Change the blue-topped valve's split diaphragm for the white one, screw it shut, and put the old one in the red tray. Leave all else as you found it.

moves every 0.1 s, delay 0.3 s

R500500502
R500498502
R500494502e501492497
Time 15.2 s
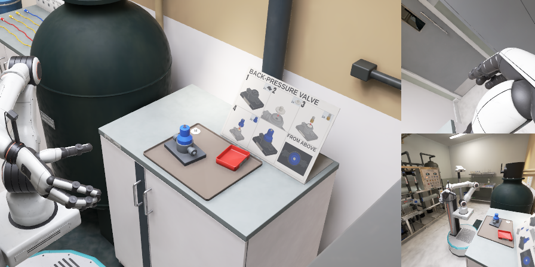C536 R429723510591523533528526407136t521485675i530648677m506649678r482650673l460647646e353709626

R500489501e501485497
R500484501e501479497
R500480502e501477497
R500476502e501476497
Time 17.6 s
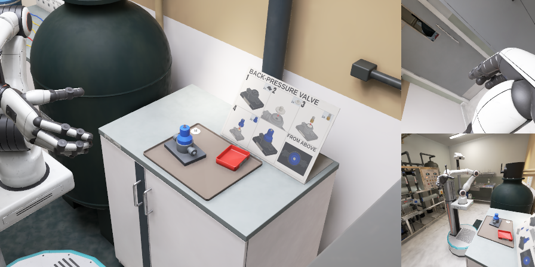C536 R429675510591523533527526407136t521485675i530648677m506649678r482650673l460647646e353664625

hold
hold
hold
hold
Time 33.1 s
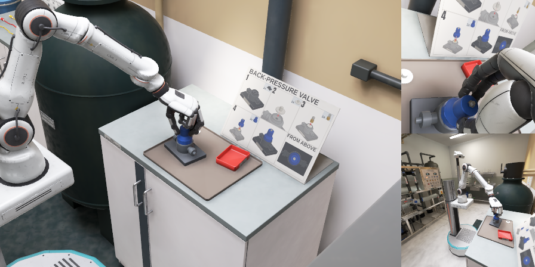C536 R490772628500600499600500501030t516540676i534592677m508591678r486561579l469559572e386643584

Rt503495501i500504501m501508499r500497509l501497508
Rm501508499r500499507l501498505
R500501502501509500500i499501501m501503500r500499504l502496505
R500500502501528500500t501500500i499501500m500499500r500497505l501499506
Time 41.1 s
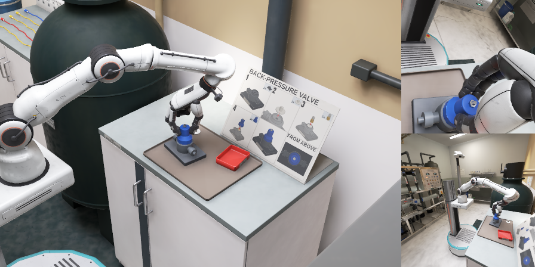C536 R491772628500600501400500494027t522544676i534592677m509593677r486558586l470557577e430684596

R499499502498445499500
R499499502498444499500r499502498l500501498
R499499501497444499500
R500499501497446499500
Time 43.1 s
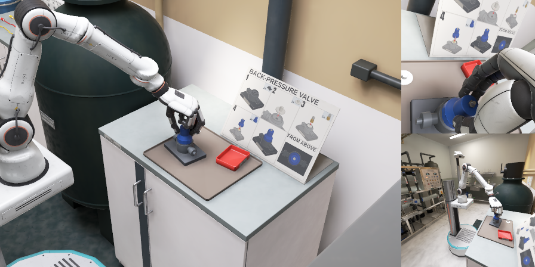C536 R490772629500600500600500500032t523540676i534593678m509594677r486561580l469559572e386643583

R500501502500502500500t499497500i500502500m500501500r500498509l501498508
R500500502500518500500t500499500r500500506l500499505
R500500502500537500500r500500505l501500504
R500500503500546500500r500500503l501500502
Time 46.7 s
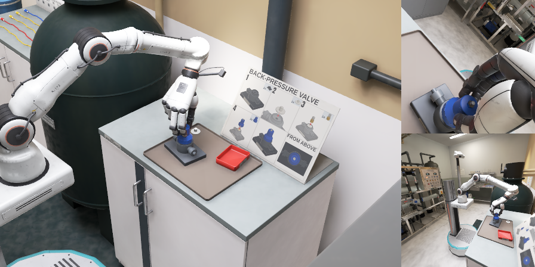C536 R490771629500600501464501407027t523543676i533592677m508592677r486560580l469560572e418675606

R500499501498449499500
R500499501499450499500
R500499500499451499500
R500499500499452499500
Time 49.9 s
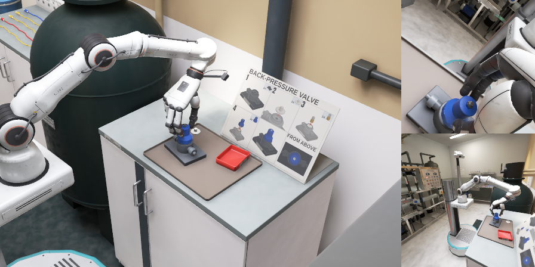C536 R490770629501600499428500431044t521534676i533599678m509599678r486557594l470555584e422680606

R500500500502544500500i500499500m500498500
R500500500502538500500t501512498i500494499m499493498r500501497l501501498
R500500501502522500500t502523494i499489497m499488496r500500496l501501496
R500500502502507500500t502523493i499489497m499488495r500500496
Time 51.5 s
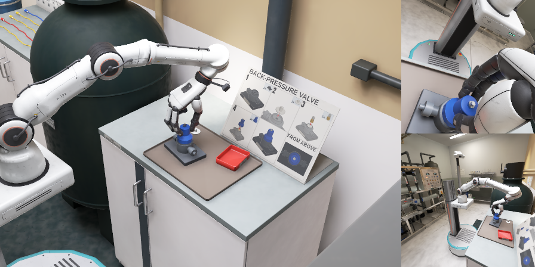C536 R491771629500600501413501452027t524543676i534591678m508592678r486559581l469559573e428685601

R499499503498451499500
R499499502498450500500
R499499502498449500500
R499499502498450499500
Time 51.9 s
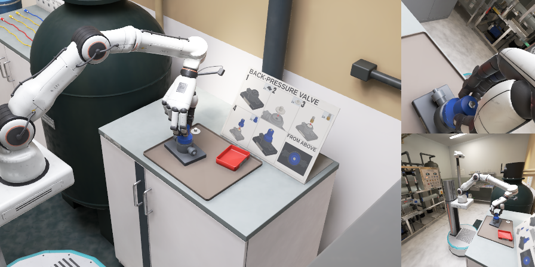C536 R490771629500600501468501405027t523543676i533591678m508592678r486561580l469559572e417673607

R499499501499450499500
R499499501499450500500
R499499501499450499500t500537486
R499499501499450499500
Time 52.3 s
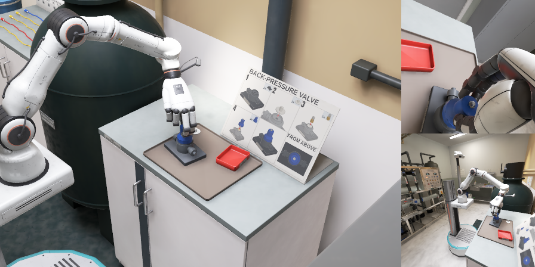C536 R490771629500600500541500409027t523543676i533591677m508592678r486561580l469559572e402658602

R499500500499451499500
R499500500499452499500t500534488i498484495m500481492
R499500500500467499500t500516496i499493498m500491497
Rt500499500i500501500m499500500
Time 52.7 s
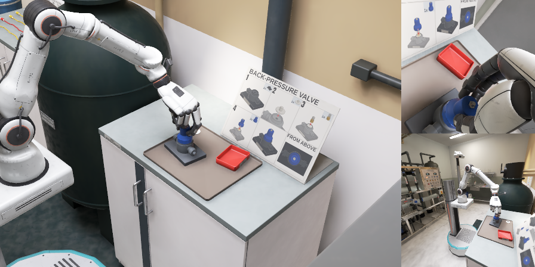C536 R490771629499600500592501461027t522543676i533590677m508592678r486561580l469559572e390646591

R500500500500498499500m500501500
Rt500499500i500502500m500502500
Rt500499500i500502500
Rt500497500i499503500m500503500
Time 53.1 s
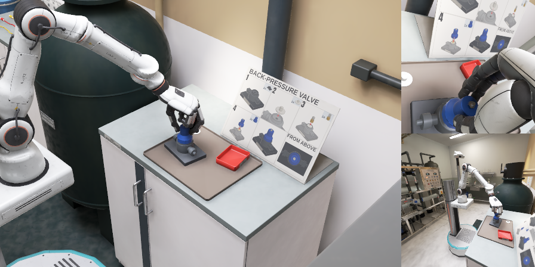C536 R490770629500600500600500498030t523541676i534592678m508593679r486561580l469559572e385643583

Rt499494500i499506500m500504499r500497504l501498505
Rt498494500i500505500r500498504l500498504
Rt499498500i500501500m501501499r500497509l501497508
R500501502500514500500t499499500i500501500m501501500r500499506l500499505
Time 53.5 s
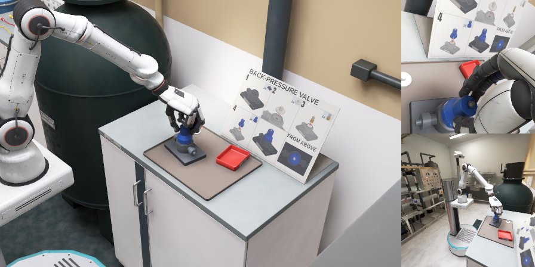C536 R490770629500600500600500498036t523538676i533595678m508596678r486561580l469559572e385643583

R501501502501533500500r500499504l500500505
R501500503501545500500r500500503l500500502
R501500503500548500500r500500503l501500502
R500501503499550500500l501500502
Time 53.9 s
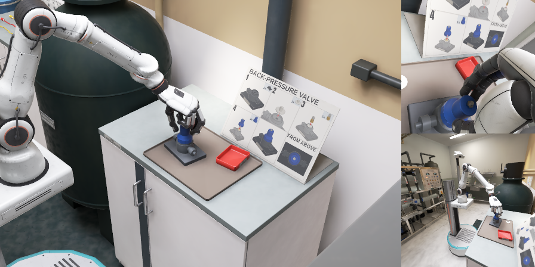C536 R490770628500600500598500483043t522534676i533598678m509598678r486558588l469556580e386643584

R500502503499550501500r500500503l501500502
R500502503500550501500
R501501502500550501500r500499502l500499501
R501501502500549501500
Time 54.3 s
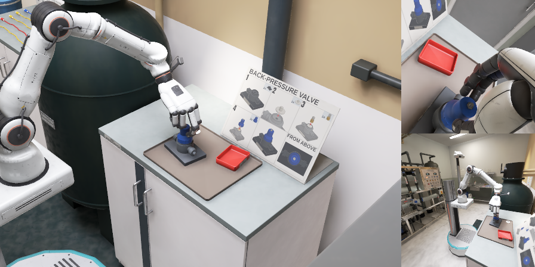C536 R490770629501600501562500422044t522534676i533599678m509599678r486558591l469556583e394650595

R500502502501550501500
R500503501501550501500
R501502501501549501500
R501502501501550501500
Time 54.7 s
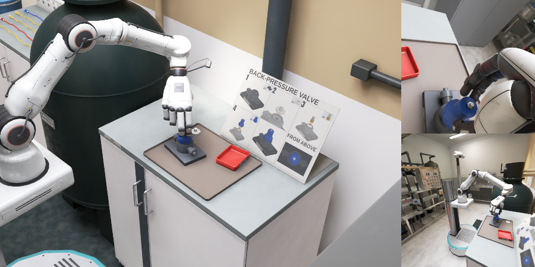C536 R490770629501600500492500400044t521534676i533599678m509599678r486557594l469556584e408663605

R501502501501549500500
R500502501501550500500t500504500i500496500m500496500
R500501500502549500500
R500501500502547500500i500496500
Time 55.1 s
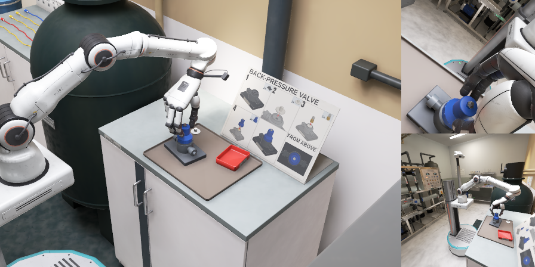C536 R490770629501600499427500431044t521534676i533599678m509599678r486557594l469556584e422679606

R500500500502543500500t500508499i500497499m500496499r500500499l501500499
R500500500502538500500t501519495i499491498m499491497r500500496l501501496
R500500501502522500500t502526493i499488497m499488496
Rt502517495i499492498m499490496r500500496l501501496
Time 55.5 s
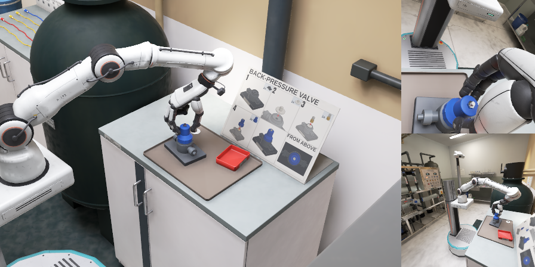C536 R490770628501600498400501496036t522538676i533595678m509595678r486557594l469556584e429685598

R500499502t502510498i500496499m500493498r500500496l501501497
Rt501513497i499495499m500491497r500500496l501501497
Rt502526492i499488497m500485495r500501496l500501497
R500500502501495500500t504535487i498483495m499481492r500501496l500501497
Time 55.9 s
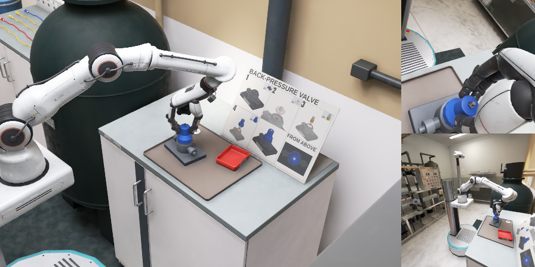C536 R491770628500600499403500523029t522543675i533592677m509594677r486557589l470557580e429681593

R500500502500479500500r499501496l500501497
R500500503499464500500t503537486i497482495m499479492r499501496l500501497
R500499504499457500500l500501497
R500499503499453500500t501536486r500502498
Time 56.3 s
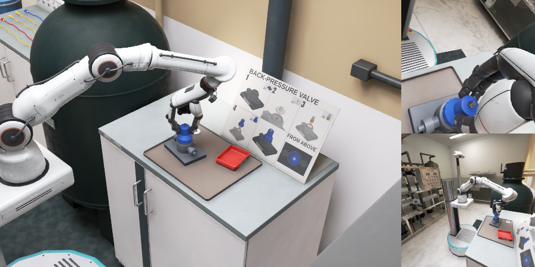C536 R491770628500600500401500516028t522543676i534591677m509594678r486558584l470558576e429681593

R499500503498450500500i497482494r500502498
R499500503498448500500
R499499503498446500500
R499499502498447499500
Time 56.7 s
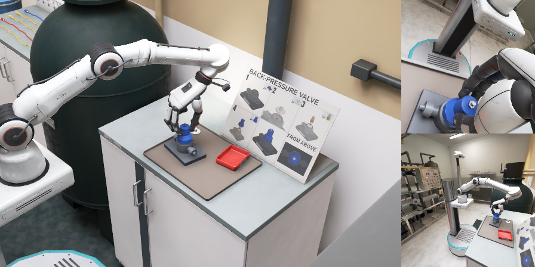C536 R491770628500600501412501452027t524544676i534591678m508593678r486559581l469559573e428684601

R499499502497446499500
R499499502498446499500
R499499501498447499500
R499499501498448499500t500536486r499502499
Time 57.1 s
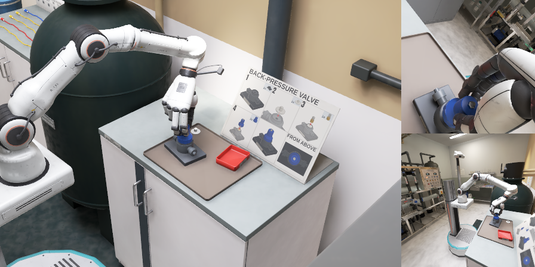C536 R491770629500600501473501404027t524543676i534590677m508592678r486560580l469559572e416672606

R499499500498448499500
R499499500498451499500
R499499500498451499500
R500500499499451500500
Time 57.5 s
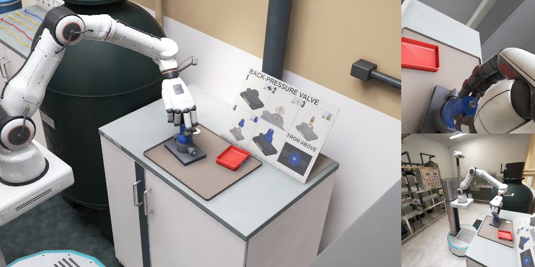C536 R490770629500600500550500413027t524543676i534590677m508592678r486561580l469559572e400656601

R500499499499455500500t499537486
R500497499500471499500
R500496500500490498500
hold
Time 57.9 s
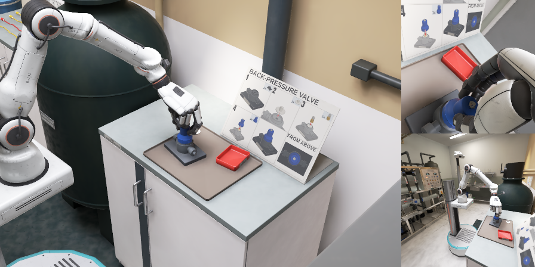C536 R490770629499600500595501469027t524543676i534590677m508592678r485561579l469559572e389645589

R500499501
Rt499530489i498487496m500482492l500500499
Rt499524492i498490497m500485494
R500500501
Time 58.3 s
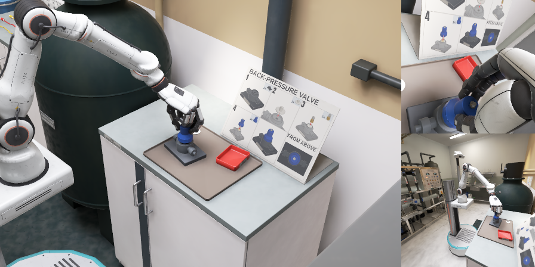C536 R490769629500600500599500485027t522543676i534590677m508593678r485561579l469559572e385643584

R500493501l501500500
R500485501
R500474502500501500500t501527491i498489497m500483493
R502468503500502501500
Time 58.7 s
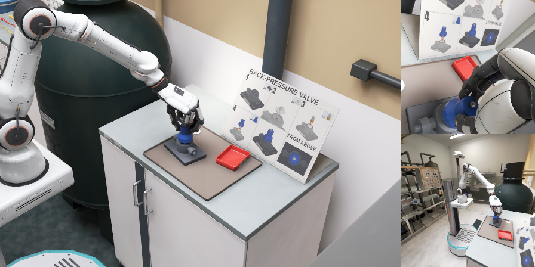C536 R490768628500600500599500485028t520543676i533590677m509594678r485562579l468559571e385643584

R510471507500507500500t502531489i498488496m499481491
R518480510500513500500t503534488i498486496m499479491
R522489512500516501500t503536486i498485495m499478490
R523494512500517500500i498486495
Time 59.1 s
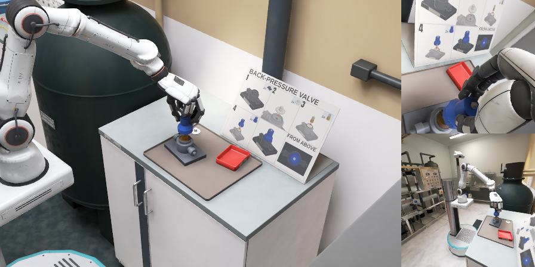C536 R491756629501600500598499482027t520543676i533589677m510594678r485562579l469559572e381641582

R523497512499517500500
R523500513499517500500
R522509513500517499500
R521519512500516499500
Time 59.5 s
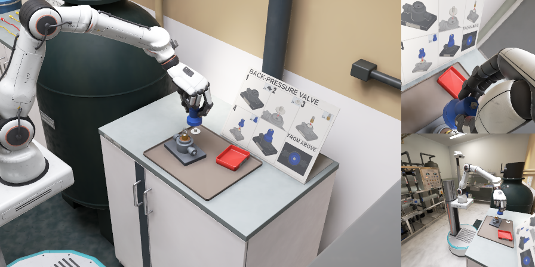C536 R500752633500600500591500458026t520543676i534588677m510594678r485562579l469559572e388645588

R519532510500514500500t504536486
R518541509500512500500
R515546508500510499500
R513546508500509499500
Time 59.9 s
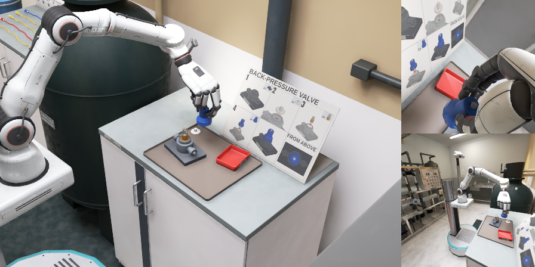C536 R509757638500600500578500437026t520543676i534588677m510594678r485562579l469559572e400654597

R510541507500507499500
R508534505500505499500
R504524503500503499500
R502516502t504528491i498490497m499483493
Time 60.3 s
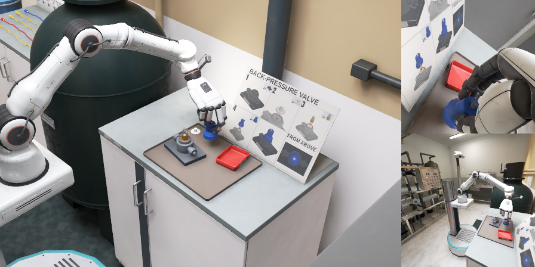C536 R515777641500600500567500426026t520544676i534588677m510594678r485562579l469559572e412668606

R500507502t501510498i499496499m500494498
R500503501500501500500t500499500i500501500m500501500l500500501
Rt499499500i500501500l500500501
R500501501500500500500t499499500i500502500m500502500l501500500
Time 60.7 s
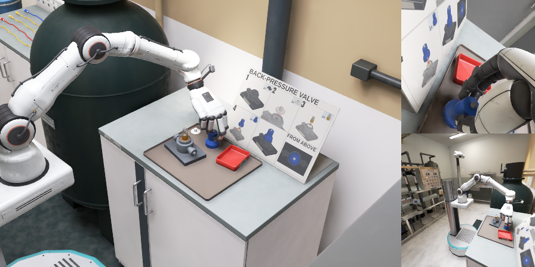C536 R517786642500600499564499423027t521543676i534589677m510594678r485562579l469559572e416675610

Rt500499500i500502500m500502500l501500500
Rt500498500i500503500m500503500
hold
R500500502t500497500i500502500r500499501l500499501
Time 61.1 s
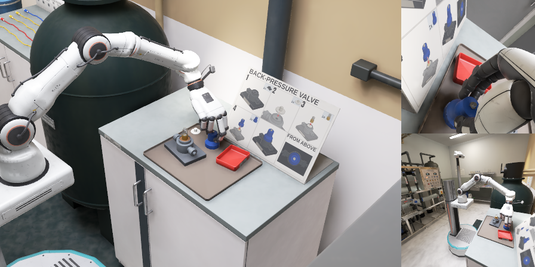C536 R517786642500600500564500423032t520541676i534591677m510596678r485562579l468559572e417676610

R500494502t500492500i500508500m500505499r501497504l501497504
R500487501t501492500m499504499r501495507l501497508
R499479501i500507501r500498509l501499505
R499476501r500499505l501499503
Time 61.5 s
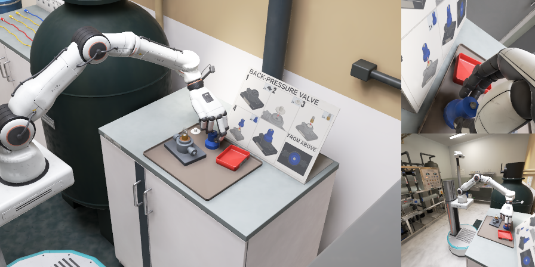C536 R517786642500600500564500423037t520538676i534594677m510599678r485561580l468559572e416675610

R500478502r500500503l501500502
R500486501r500500503
R500493501r500500503l501500502
Rr500500503l500500502
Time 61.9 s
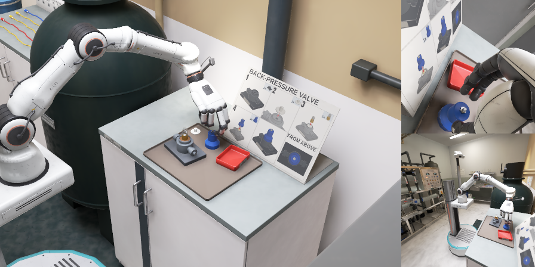C536 R517776642501600500564500423050t521531676i534602678m509603677r486558588l469556579e414672608

Rr500500503l500500502
Rl500500503
R500501502
Rt500495502i499507502m500494497
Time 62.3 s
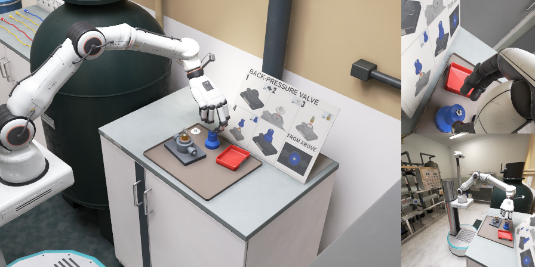C536 R517773642500600500564500423050t521531676i534602678m509603677r486557592l469556581e413670608

Rt500481503i496522503m498476482
Rt500467501i493531501m499460454
Rt500462498i490536497m500468441
Rt501471496i492525495m502485450
Rt500484497i494514496m501497477
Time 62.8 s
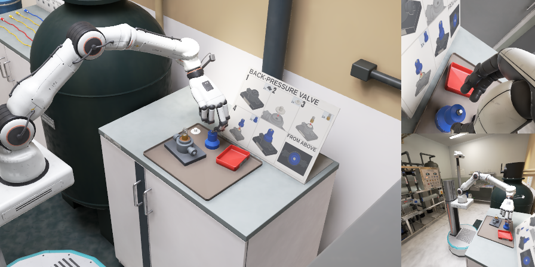C536 R517773642500600500564500423056t521524678i533611680m508594672r486557594l469556584e414671608

Rm501499491
Rm500500496
hold
Ri500503499
